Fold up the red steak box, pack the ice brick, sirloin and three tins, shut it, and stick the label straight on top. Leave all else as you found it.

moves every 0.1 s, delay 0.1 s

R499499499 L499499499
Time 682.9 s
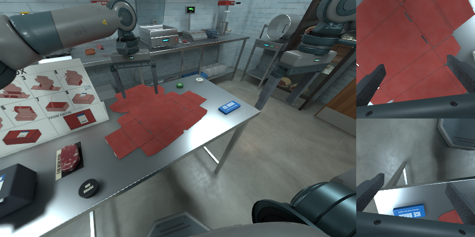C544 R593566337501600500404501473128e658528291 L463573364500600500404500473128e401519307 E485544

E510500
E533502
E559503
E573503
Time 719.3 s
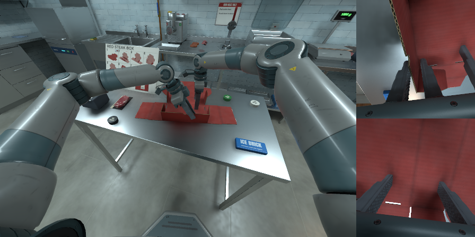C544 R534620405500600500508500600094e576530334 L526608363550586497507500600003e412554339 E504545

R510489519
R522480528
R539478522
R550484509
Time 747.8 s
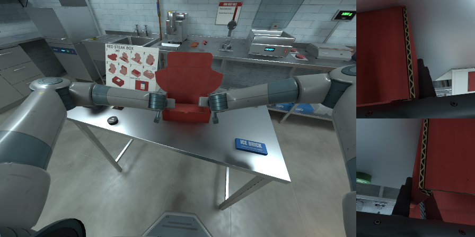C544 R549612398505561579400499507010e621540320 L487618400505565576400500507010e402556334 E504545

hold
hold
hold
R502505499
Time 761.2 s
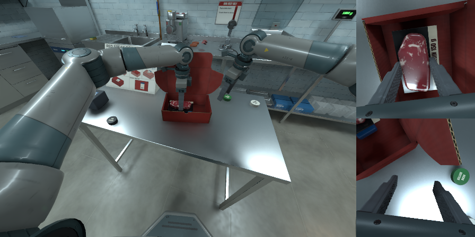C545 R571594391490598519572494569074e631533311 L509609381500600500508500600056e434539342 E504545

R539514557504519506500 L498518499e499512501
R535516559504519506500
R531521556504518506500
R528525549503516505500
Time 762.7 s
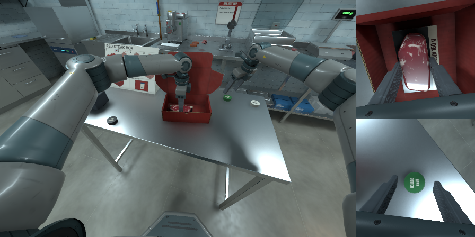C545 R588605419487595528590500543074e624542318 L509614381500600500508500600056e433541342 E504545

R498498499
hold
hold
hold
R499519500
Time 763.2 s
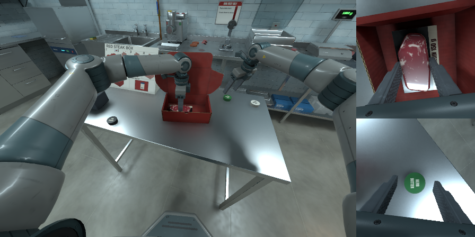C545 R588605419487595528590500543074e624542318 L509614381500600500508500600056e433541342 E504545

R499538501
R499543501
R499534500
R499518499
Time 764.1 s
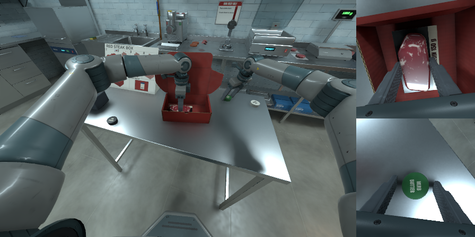C545 R588619419487595528590499543074e623549319 L509614381500600500508500600056e433541342 E504545

R499499499500500500460 L499476498500500500518
R499499499500500500460 L497454498
R499499498500500500460 L489437497
R499495498500500500490 L476438494e482468492
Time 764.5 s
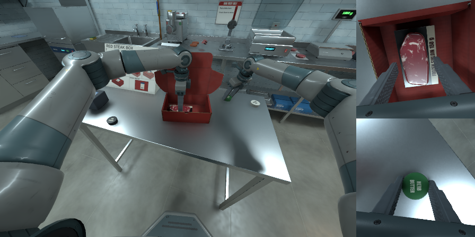C545 R588619419487595528590500544052e623550319 L508604381500600500508500600074e432536341 E504545

R498477497500499500490 L459454491e465475489
R496456495500497500490e496478501 L443473488e450486487
R490444486499490499500 L433491487e440498484
R484443475498484498500 L429501486e438505482
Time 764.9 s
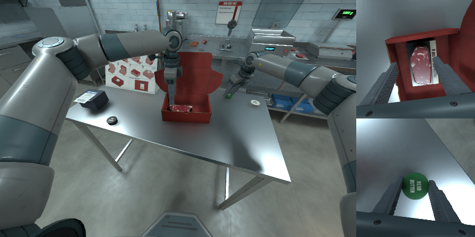C545 R587612419486595527589500545052e623547319 L495592378500600500508500600074e422529338 E504545

R478451463498480498500 L428507485e438508479
R474458455498478499500 L428509485
R471463449498478499500 L428509485
R469465447498478499500 L428509485500499500500
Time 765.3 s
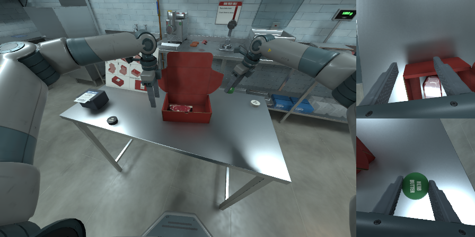C545 R581596408483596523577499563052e628538315 L473594374500600500508500600074e402531331 E504545

R467469448498477500500 L428509486
R464476451498477500500 L428509486e448512466
R458494462498477501500 L428509486e452509464
R452510472498476501500 L428509485
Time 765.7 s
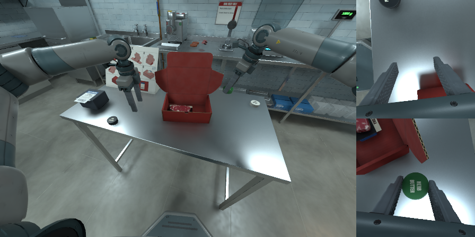C544 R569587391478596516557499582052e633533311 L447598369501600501507499600074e378536317 E504545

R444515479499476501500 L428509486
R439509482500477501500e474504520 L429510486
R438502482501477502500 L434515487
R441502482501477502500 L442519487
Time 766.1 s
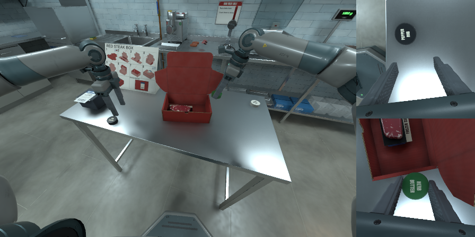C545 R550590384474596509533500594052e626534316 L424602365501600501507499600074e364540303 E504545

R451512484501476503500 L461516490
R462527488501478503500 L479509495
R477544493500484503500 L493503498
R489555496500491502500
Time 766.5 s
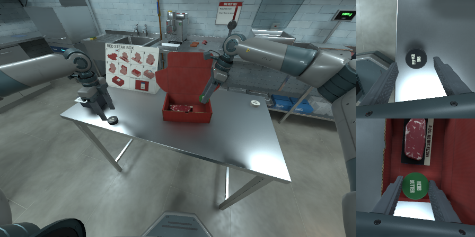C544 R538595381471596503511500599052e621537320 L414606363501600500507500600074e360543297 E504545

R496554497
R499547497
R500536498
R501528498
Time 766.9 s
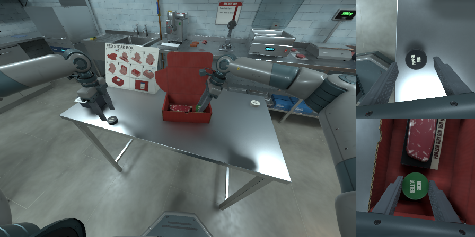C545 R535612380469595501506501600052e620547322 L413606363501600500507500600074e359543296 E504545

R501517499
R501508499
hold
hold
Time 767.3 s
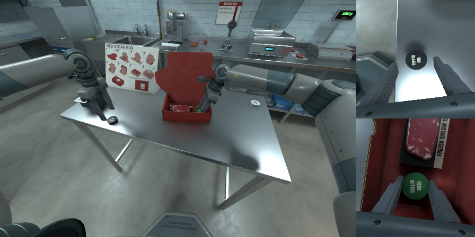C544 R535618380469595502506500600052e620551322 L414606363501600500507500600074e359543297 E504545

hold
hold
L502498499
L503498499
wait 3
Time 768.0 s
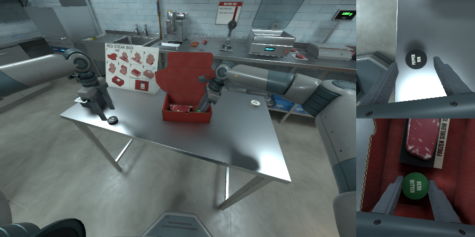C544 R535618380469595502506500600052e620551322 L414606363501600500507500600074e359543297 E504545

L503520499e504505506
L503538500e504511507
L503543500
L502534499
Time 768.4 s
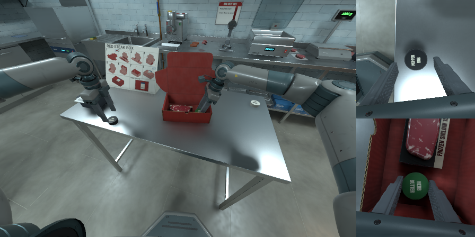C544 R535619380469595502506500600052e620552322 L414611363500600500507500600074e359544298 E504545

L501519499
hold
hold
hold
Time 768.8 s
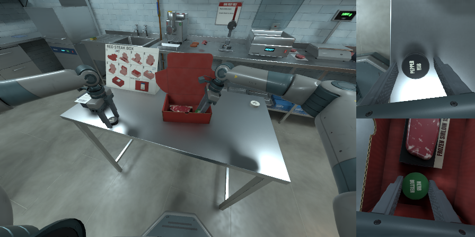C544 R535619380469595502506500600052e620552322 L415621363500600500507500600074e360548298 E504545

hold
R501477499500500500522 L501499499500500500460
R501454498 L501499499500500500460
R505435496501502499500 L501498499500500500460
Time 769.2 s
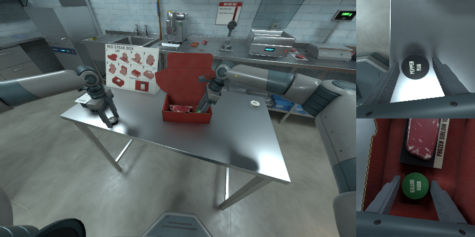C545 R535616380469595502506500600074e620551321 L415621363501600500507500600055e359548298 E504545

R512433491501505497500e505460493 L501495498500500500490
R528448482501508496500e519466484 L501477498500500500490
R543466474501510495500e531473475 L504458498500500500490
R556488469501510495500e542489468 L517448494
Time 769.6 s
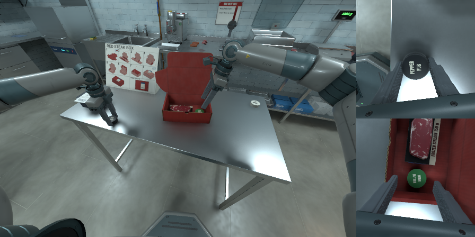C545 R541596377473596505512499599074e623539319 L415617363501600500507500600052e360547297 E504545

R563502470501510495500e545497464 L532452488500500501500
R567510479501509495500 L546464482
R569511491500509495500 L555474479e522482524
R568508506498508495500 L560480478
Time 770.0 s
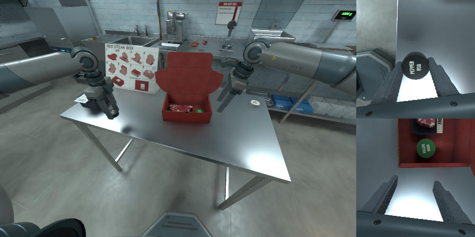C544 R563597369480597510524496597074e640537305 L427602359500600501507499600052e363540302 E504545

R567505518497508496500 L562483477
R565502527497507496500 L562484477
R565500532497507496500 L559485477499501499500
R564499535497507496500 L542489483
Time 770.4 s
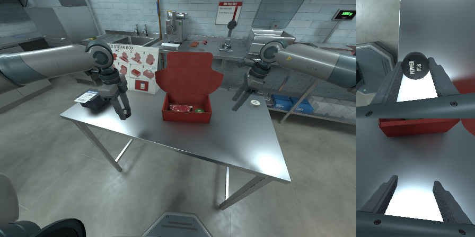C544 R584598377484598508532498595074e644538302 L447596352500600500507500600052e372535312 E504545

R563499536497507496500 L524493489
R562500536498508495500e486499515
R562501536498509495500e482497518 L502499498
R562504535497511493500
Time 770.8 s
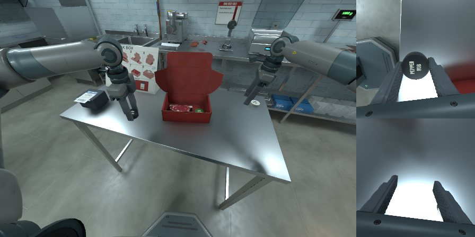C545 R605599389489599505540500592074e641538305 L453595350500600500507500600052e376534314 E504545

R562508534496513492500
R558515532496513491500
R551521527496513491500
R535518518 L499499499
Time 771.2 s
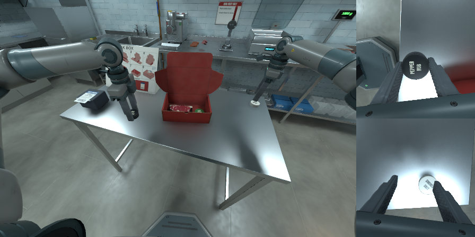C545 R622602399495600501551501586074e634539311 L453595350500600500507500600052e376534314 E504545

R519510509499505496500
hold
hold
hold
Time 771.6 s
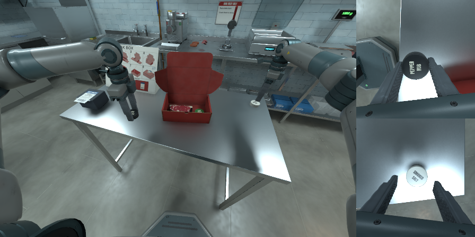C545 R628606402500600499556501583074e627541317 L453595350500600500507500600052e376534314 E504545

hold
hold
hold
R499499498 L499500499
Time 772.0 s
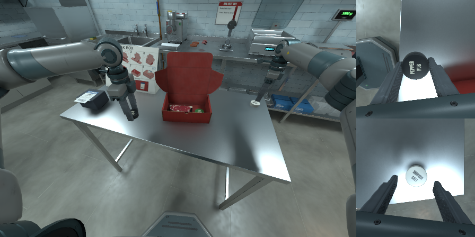C545 R628606402500600500556500583074e626541317 L453595350500600500507500600052e376534314 E504545

hold
hold
L499499499
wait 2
R500520500
R500538501
R500544501
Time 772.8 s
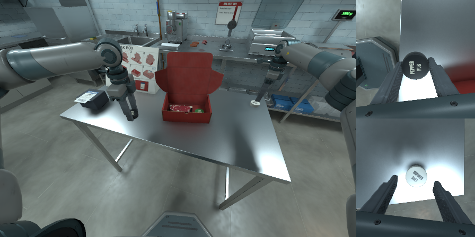C545 R628607403500600500556500583074e627541317 L452596350500600500507500600052e375534314 E504545

R500533500
R499518499
hold
hold
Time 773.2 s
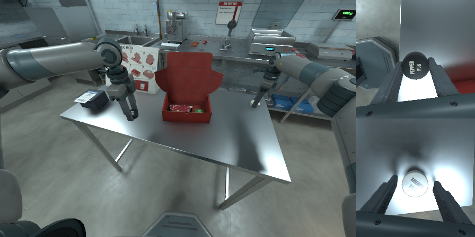C545 R628619403500600499556501583074e626548317 L452596350500600499507501600052e375534314 E504545

R500500499
hold
hold
hold
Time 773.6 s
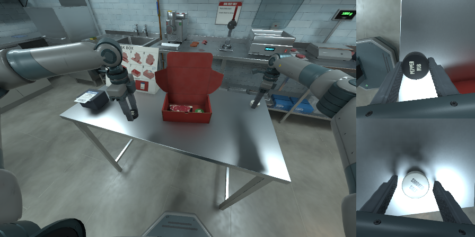C545 R628620403500600500556500583074e626548317 L452595350500600500507500600052e375534314 E504545

hold
hold
R500498497
hold
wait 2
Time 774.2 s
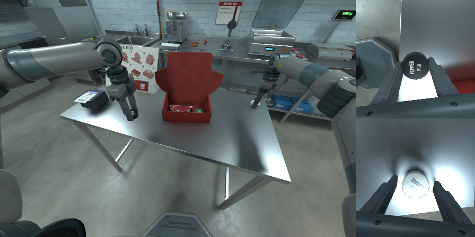C545 R628620403500600500556500583074e627548317 L452596350500600500507500600052e375534314 E504545

R500499498500500500460
R500499498500500500460
R500499498500500500460
R500499498500500500490
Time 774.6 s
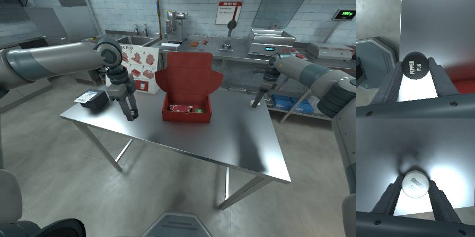C545 R629620403500600500556500583052e627548317 L452596350500600500507500600052e375534314 E504545

R500499498500500500490
R500499499500500500490
R499495499
R497478498
R493458498500499500500
R479450496500496500500
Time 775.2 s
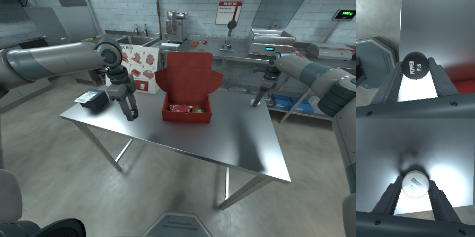C545 R628617403500600500556500583052e626547317 L452596350500600499507501600052e375534314 E504545

R463454494500492500500
R448467492500491499500
R439478492500490500500
R435485490500491500500
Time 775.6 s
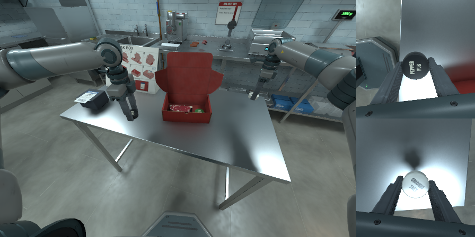C545 R614603401501600500548500588052e627539316 L452595350500600500507500600052e375534314 E504545

R433488488500491501500
R433489485500491501500e488490507
R434489481499490501500
R435488477499490501500
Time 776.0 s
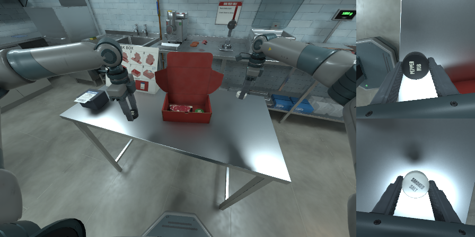C545 R595600398501600500540499592052e625537317 L452596350500600499507501600052e375534314 E504545

R437489474499491501500
R438490471500491501500
R439489468500491501500
R439489467500490500500
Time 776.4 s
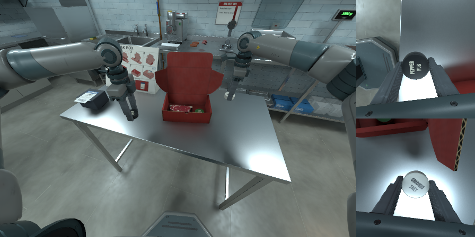C545 R572596389501600500529500596052e622533318 L453596350500600499507501600052e375534314 E504545

R439488468499491500500
R438488474499491500500
R437488481499490501500
R438495489500489501500
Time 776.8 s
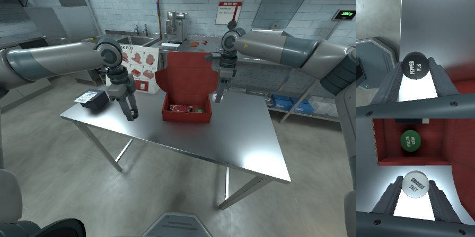C544 R555593381501600500520500598052e617530320 L453595350500600500507500600052e376534314 E504545

R442506495500489501500e460501519
R458528499500491500500
R476545500
R491550499
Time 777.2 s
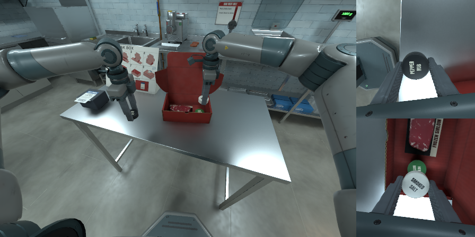C545 R538599379501600499508500600052e605532327 L453596350501600500507500600052e376534314 E504545

R498545499
R501535499500499501500
R501526498
R500515499
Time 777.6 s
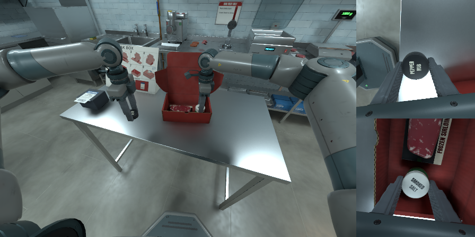C545 R536611379500600499507501600052e605538328 L453596350500600499507500600052e375534314 E504545

R500508498
hold
hold
R501477499500500500524 L522497506e519495515
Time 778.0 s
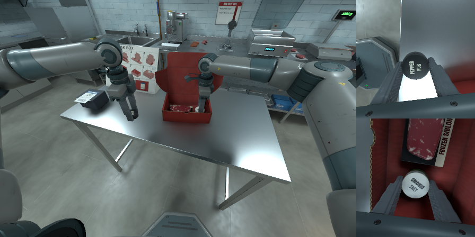C545 R536614379500600500507500600052e605541328 L453596350500600500507500600052e376534314 E504545

R502454498 L544495513e539491529
R504434495502500500500 L561494519e554489538
R510431488503500500500 L568493521e561490539
R518436475503500500500 L569493521501500500500e563492536
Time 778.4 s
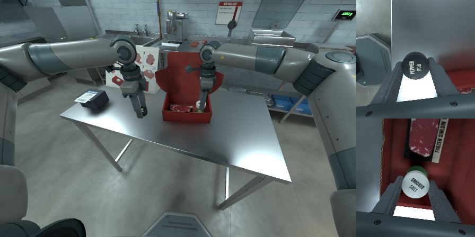C545 R537601378500600501507499600067e605535327 L465594354500600499507501600052e385531321 E504545

R526444464503500500500 L569493521e566494533
R532454454503500499500 L569493521e566495529
R537461449504500499500 L570494521e567496525
R538465446504500499500 L569494521
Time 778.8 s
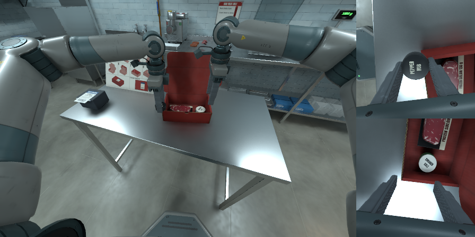C545 R546581366501600506507494600076e619522317 L490592363500600499507501600052e411528334 E504545

R539466444503500500500 L569494521
R539467444503500500500e545486459 L568493522
R539467444503500500500e542486457 L568493522
R539467444503500499500e541487455 L568494522
